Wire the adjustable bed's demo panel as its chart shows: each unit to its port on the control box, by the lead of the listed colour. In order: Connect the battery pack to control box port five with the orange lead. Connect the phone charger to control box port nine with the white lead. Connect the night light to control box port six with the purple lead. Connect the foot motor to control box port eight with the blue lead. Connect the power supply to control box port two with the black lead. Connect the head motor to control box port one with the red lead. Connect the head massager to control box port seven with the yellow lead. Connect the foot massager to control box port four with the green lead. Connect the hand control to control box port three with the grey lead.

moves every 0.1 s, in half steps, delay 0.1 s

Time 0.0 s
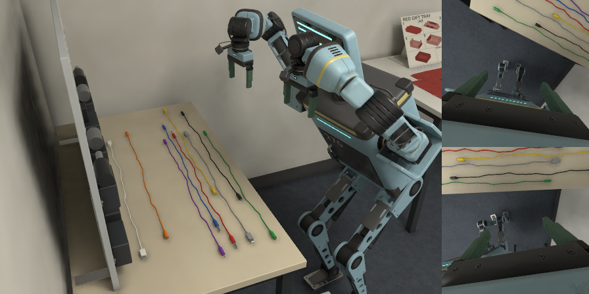C532 R511673650501600500447500585110e545638717 L557663570500600500446500584110e602637515

hold
R500496500 L500496500e492506499
R501484501e504484502 L501484501e477510499
R501470501e507468499 L501470501e472506501
R500458500e509458498 L501458501e480490504
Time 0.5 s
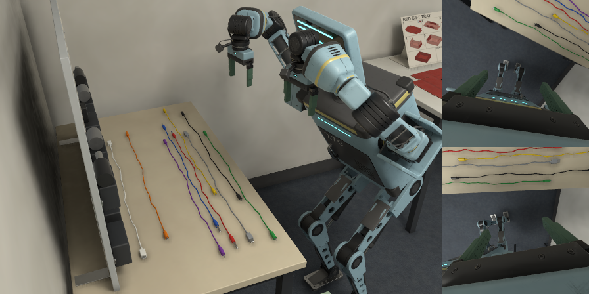C532 R512671650500600500447500585110e545636717 L557660570500600500446500584110e600638515

R501448499499500501500e509454495 L503448500499500501500e494470508
R503452500e509456498 L501452501e504460507
R501458501e507458499 L500460500e507460505
R499462501e504458499 L500462500e505460503
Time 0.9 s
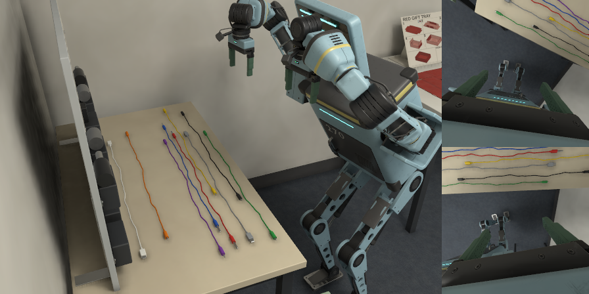C532 R512660650500600500447500585110e547627716 L558650570499600499446500584110e597633516

R499462499e504456499 L499460499e505460503
R500458500e506454498 L500458500e507458505
R500458500e504456499 L500458500e507458505
R500460500e504456499 L500460500e505460503
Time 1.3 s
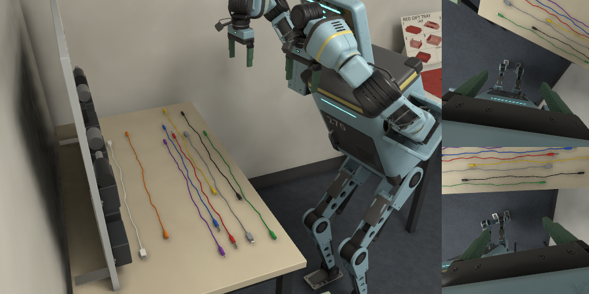C532 R512651650500600500447500585110e549617716 L558640570500600499446500584110e599624517

R500458500e504454499 L500458500e507458505
R500460500e504454499 L500462500e505460503
R499468499e501454499 L497470500e506464500
R497486497501500499500e499464499 L496486498501500499500e503476497
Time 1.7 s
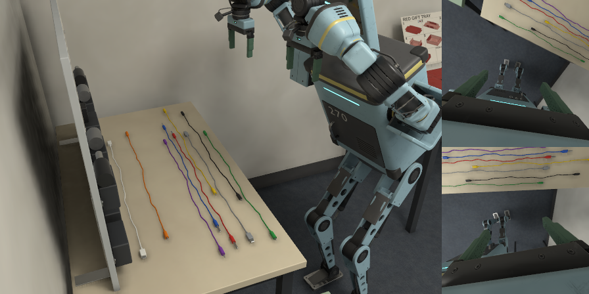C532 R512642650500600499447500585110e550607715 L558632570500600499446500584110e600615518

hold
L497502497
hold
R501496501
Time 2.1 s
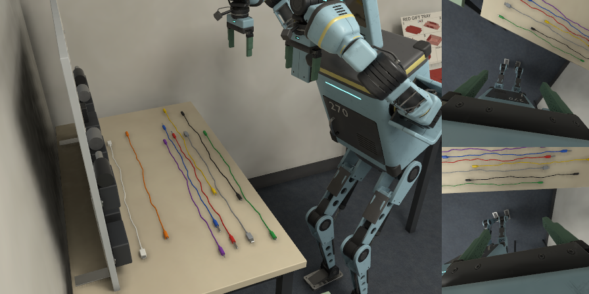C532 R511642650501600500447500585110e549602715 L557631570500600500446500584110e600612518

hold
hold
R499500501
R496500504500500503500
R494500508501500504500
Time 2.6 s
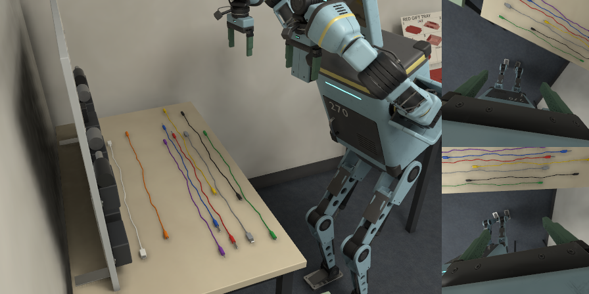C532 R511642650501600500447500585110e549603715 L557631570500600500446500584110e600612518

R492502512501500507500
R488502516501502510500
R483502520502502511500e512504513
R482502522502500511500e515502514
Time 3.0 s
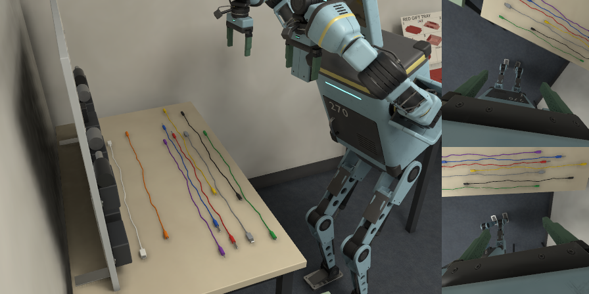C532 R509642652495600501447497585110e550604717 L557631570500600500446500584110e601612518

R480502523502500514500e513506518
R477502528502500517500e513512521
R475504532503500519500e516514524
R474504534503500521500e516514524
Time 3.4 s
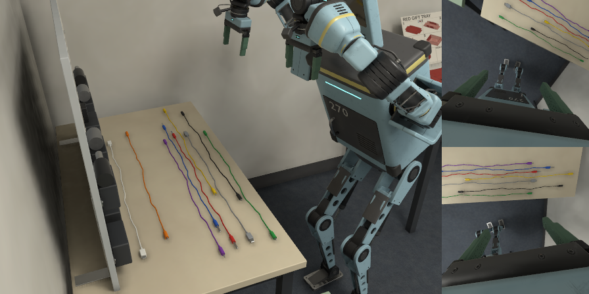C532 R505643658485599502448490585110e553605721 L557631570500600500446500584110e601612518

R472502535504500523500e517516525
R469502538504498523500e517520525
R468500536506498524500e515522526
R469498538505498527500e517524528
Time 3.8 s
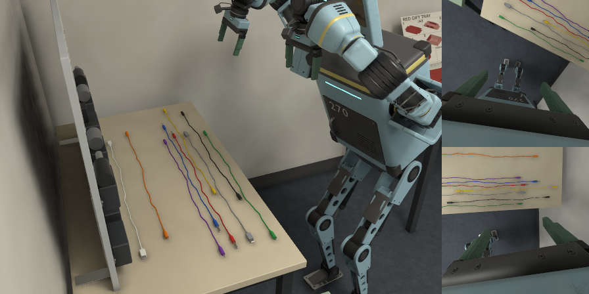C532 R498643666468595505450479584110e556609727 L557631570500600500446500584110e601612518

R469500538505496527500e518526529
R468498536507494529500e515530529
R467496532508494530500e514532528
R467494529509492532500e513536526
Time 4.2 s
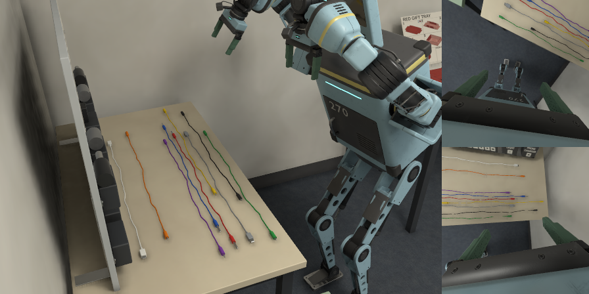C532 R491643674449586507453466581110e560615733 L557631570500600500446500584110e601612518

R469490525509490532500e511538525 L500500500
R473488521509490535500
R475484514511488536500
R476480506511486536500e502542520
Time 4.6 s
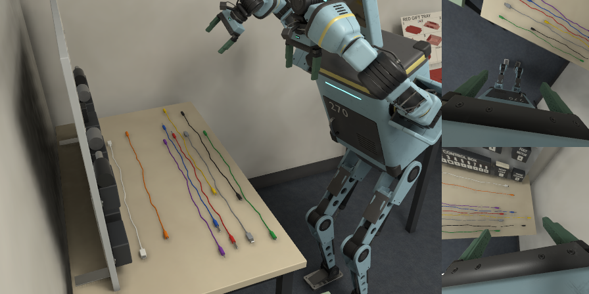C532 R485641679429570508458449575110e562624739 L557631570500600500446500584110e600612518

R477476499512486538500e496546520
R479472489514482541500e493548517
R479466476516478542500e489548512
R477458465518474545500e485544508
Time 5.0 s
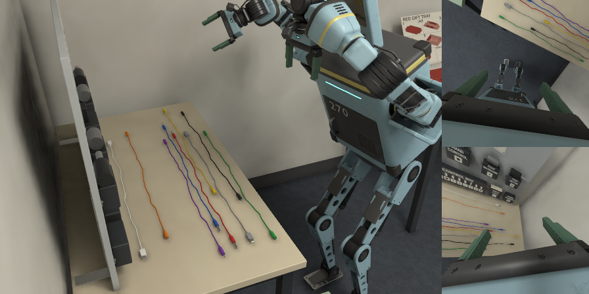C532 R479636679411546503467431565110e562634743 L557631570500600500446500584110e601612518

R476452455521472548500e481538503
R478450445525468547500e477536501
R481452434531466547500e473532497
R487454428535466552500e473528494
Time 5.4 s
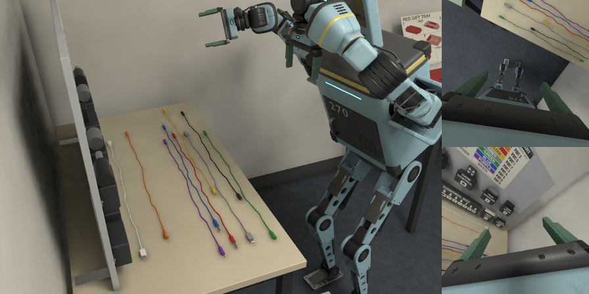C532 R474626669402514487482413546110e558643744 L557631570500600500446500584110e601612518

R499460423538466552500e473530494
R511464418541468555500e474524491
R521472412543468558500e472522490
R534484409545468557500e472520487
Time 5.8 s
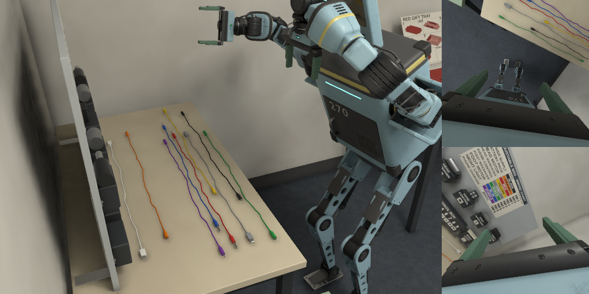C532 R474617652410483461511402518110e551649742 L557631570500600500446500584110e601612518

R545494406547470560500e470524487
R555508406549472561500
R562518408547472562500
R570534407548470564500
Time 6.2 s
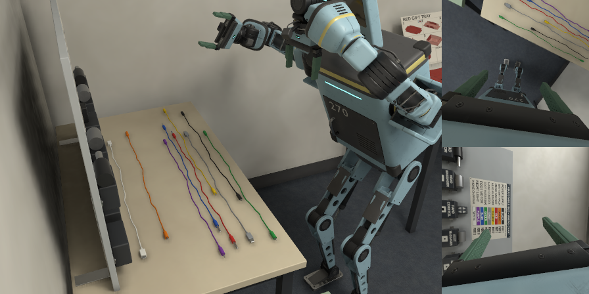C532 R484616632434466433552415491110e545654739 L557631570500600500446500584110e601612518

R574548411550472565500
R574562418550474565500
R575574425548472567500
R575586434548472567500
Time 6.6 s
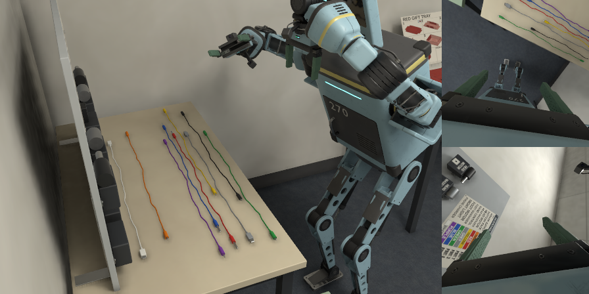C532 R500626612468471410588457482110e538657735 L557631570500600500446500584110e601612518

R569596445547472565500
R564602454547472565500e472502477
R552608465545474567500e473498478
R545614476545472567500e474498477
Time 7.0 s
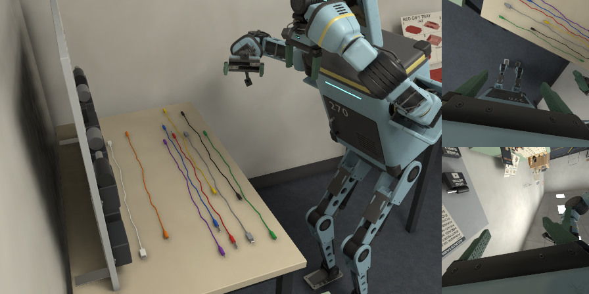C532 R515647600498497400599511497110e532660730 L557631570500600500446500584110e601611518

R535616485544472562500e475502474
R523612496544474562500e476498473
R512612505543474561500e479498479
R502604511540474558500e480498478
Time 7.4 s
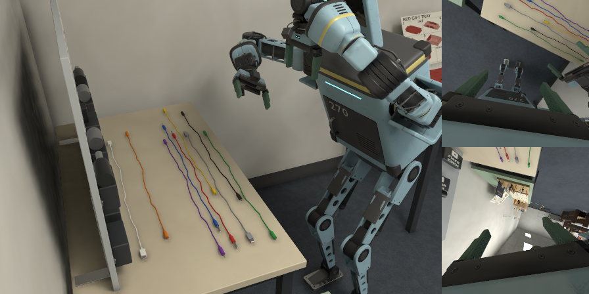C532 R523672597511533406580553529110e526660725 L557631570500600500446500584110e601612518

R493598517540474558500e480496480
R484588522541476555500e480494478
R478580527539476553500e483494481
R470570529537478550500e484494476
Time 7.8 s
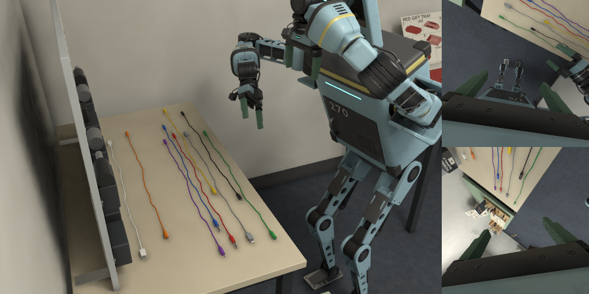C532 R522694601507564423543567560110e522659720 L557631570500600500446500584110e600612518

R466562530537480548500e484492479
R461554532535480546500e486492481
R460542530533482543500e487492482
R460534530532484539500e487494479
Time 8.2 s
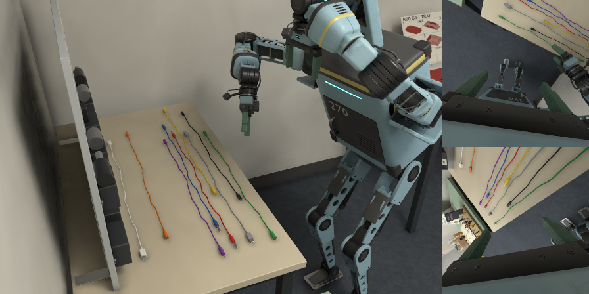C532 R515708607491582443506557582110e519657716 L557631570500600500446500584110e601612518

R460526530530486537500e490492485
R460520527528488534500e490492482
R463514525525488531500e491492481
R465510523524490530500
